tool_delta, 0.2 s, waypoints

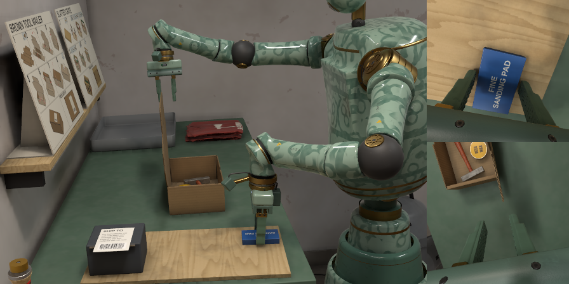R -170 379 1848, 3 98 -21, -100 2 -7, 34. L 83 613 1297, -7 100 -1, 2 1 100, 63. Base. Camera 641, -1 28 96, 100 5 0

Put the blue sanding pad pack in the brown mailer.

L500500499500500501497 B500500500
